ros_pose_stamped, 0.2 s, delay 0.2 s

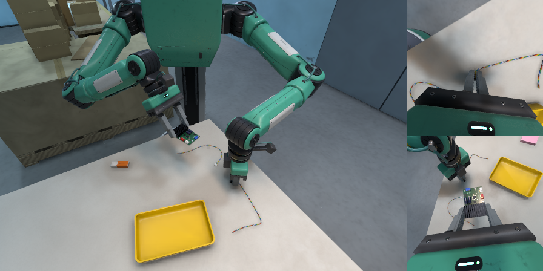R 612 31 176, 32 45 -83, 81 -58 0, 50. L 676 215 12, 0 0 -100, 100 -5 0, 7. Camera 1131 130 617, -74 -3 -67, -4 100 0
right_pose: {position: {x: 0.6125, y: 0.0313, z: 0.1762}, orientation: {x: -0.851, y: -0.439, z: -0.256, w: 0.131}}
right_gripper: {position: 0.0497}
left_pose: {position: {x: 0.6758, y: 0.2155, z: 0.0124}, orientation: {x: -0.723, y: -0.691, z: -0.001, w: 0.002}}
left_gripper: {position: 0.0074}

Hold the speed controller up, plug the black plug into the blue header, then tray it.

right_pose: {position: {x: 0.6127, y: 0.0310, z: 0.1762}, orientation: {x: -0.851, y: -0.439, z: -0.256, w: 0.132}}
right_gripper: {position: 0.0397}
left_pose: {position: {x: 0.6754, y: 0.2134, z: 0.0321}, orientation: {x: -0.726, y: -0.688, z: -0.001, w: 0.001}}
left_gripper: {position: 0.0000}
